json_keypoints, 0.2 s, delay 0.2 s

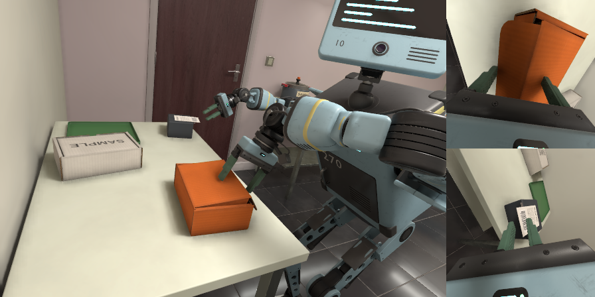R 436 -533 921, 86 19 -47, 50 -10 86, 24. L 541 19 899, 43 -2 -90, 90 -6 43, 92. Base. Camera 871 559 1253, -41 -83 -38, -91 38 16
{"right": {"points": [333.2, -555.5, 978.3, 425.4, -530.8, 902.3, 447.4, -535.1, 940.5]}, "left": {"points": [488.5, 21.9, 1006.7, 591.0, 15.6, 923.0, 490.0, 22.5, 874.2]}, "base": [0.0, 0.0, 0.000]}

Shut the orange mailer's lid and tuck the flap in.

{"right": {"points": [332.9, -555.4, 978.4, 425.2, -530.7, 902.5, 447.1, -535.0, 940.7]}, "left": {"points": [440.5, 24.2, 994.7, 568.0, 16.4, 949.2, 475.2, 23.0, 863.6]}, "base": [-0.1, 0.0, 0.000]}
